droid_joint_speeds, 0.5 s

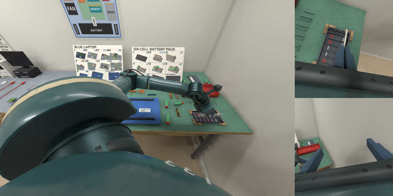R joints 30 126 -13 139 23 -12 -92, 431 -264 435, 93 35 -11, 37 -89 28, 110. L joints 63 47 -74 105 -125 50 26, 557 129 77, 56 -39 -73, -57 -82 0, 3. Torso joints 356. Base. Head 53 42. Camera 79 66 490, 44 59 -67, 80 -60 0

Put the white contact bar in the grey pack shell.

[0.00, 0.00, 0.00, 0.00, 0.00, 0.00, 0.00, 0.00, -0.04, -0.03, -0.02, -0.05, 0.02, -0.06, -0.09, 1.00, 0.000, 0.000, 0.000, 0.000, 0.00, 0.00]
